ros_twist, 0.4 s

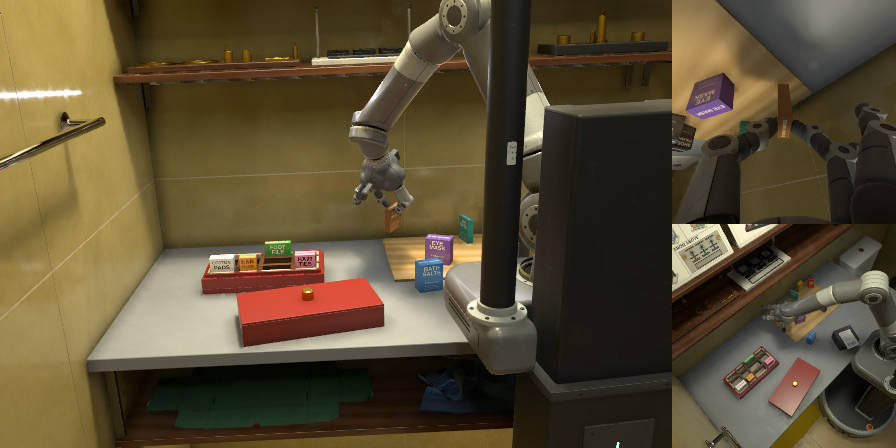R 647 164 155, 49 -30 -82, 73 65 21, 14, tips 0 -20 175, 30 100 174, 0 18 177, -30 105 172. Camera -865 492 606, 95 -11 -31, -13 -99 -4

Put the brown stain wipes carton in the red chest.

twist: {linear: {x: -0.042, y: 0.208, z: 0.032}, angular: {x: 0.14, y: -0.01, z: -0.66}}
gripper: {position: 0.000}
thumb: {thumb_x: 0.000, thumb_y: 0.000, thumb_z: 0.000}
index: {index_x: 0.000, index_y: 0.000, index_z: 0.000}
middle: {middle_x: 0.000, middle_y: 0.000, middle_z: 0.000}
ring: {ring_x: 0.000, ring_y: 0.000, ring_z: 0.000}
